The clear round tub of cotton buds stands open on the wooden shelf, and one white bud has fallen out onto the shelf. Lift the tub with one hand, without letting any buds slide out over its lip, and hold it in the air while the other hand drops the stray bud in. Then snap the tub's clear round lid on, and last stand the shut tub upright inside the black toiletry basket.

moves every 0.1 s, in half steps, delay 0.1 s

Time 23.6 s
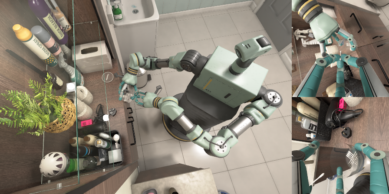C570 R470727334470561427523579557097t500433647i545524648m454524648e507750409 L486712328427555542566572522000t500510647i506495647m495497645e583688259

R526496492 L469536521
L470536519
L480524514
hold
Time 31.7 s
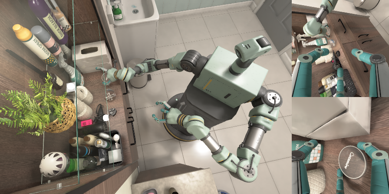C570 R425745382426559533554581476110t500428647i551528648m449528648e506751406 L519718309430554546566574515067t500541647i536479647m464479647e612693234

Ri490497500m510497500
Ri490497500
hold
Ri490498500
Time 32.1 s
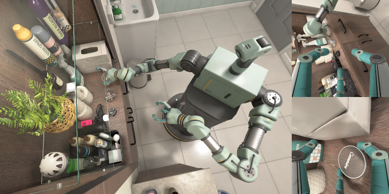C570 R425745382426559533554581476108t500428647i550527648m450527648e507751406 L519717309430554546566574515067t500541647i536479647m464479647e612693234

hold
hold
R505468498500494500500
R506440489500484500500
R507416464499468504500
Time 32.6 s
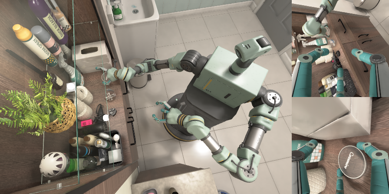C570 R425741381425559530555581478108t500428647i550527648m450527648e505750405 L519717309430554546566574515067t500541647i536479647m464479647e612693234

R509414439499454508500
R513416422499446508500
R517426412498442506500
R523446402500442500500e470464500
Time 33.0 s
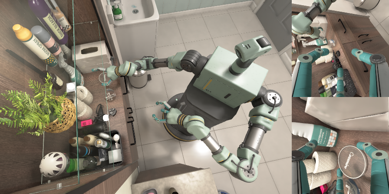C570 R426727370418556508556583493108t500428647i550527648m450527648e501745406 L519717309430554546566574515067t500541647i536479647m464479647e612693234

R530468394501442496500e474470495
R534482387503442492500e472472488
R534488393503444491500e473472486
R524492428502462494500
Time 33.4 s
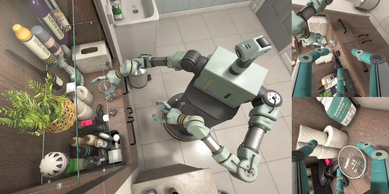C570 R432722346424560475557580518108t500428647i550527648m450527648e494737406 L519718309430554546566574515067t500541647i536479647m464479647e612694234

R514494467501482498500
hold
hold
hold
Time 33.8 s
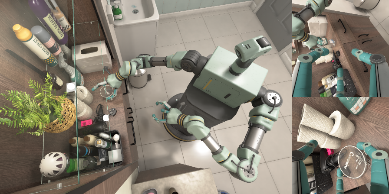C570 R433721341427560469556580523108t500428647i550527648m450527648e494736405 L519717309430554546566574515067t500541647i536479647m464479647e612693234

R509504505493500512500
R516512508489500524500
R520522509488500528500
R516520510489500524500
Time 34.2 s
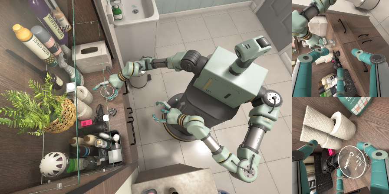C570 R435724342421550466546586519108t500428647i550527648m450527648e501747404 L519717309430554546566574515067t500541647i536479647m464479647e612693234

R509518505495500515500
R502512501
R495506496500502500500e502506488
R491504497502502494500e488494485
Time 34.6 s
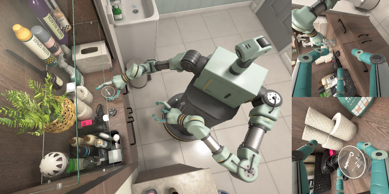C570 R435726343417544465541590517108t500428647i550527648m450527648e507753404 L519717309430554546566574515067t500541647i536479647m464479647e612693234

R491504495505500487500e474480489
R491506497509500480500e462466493
R492506497511500474500e457458495
R492506497511500476500
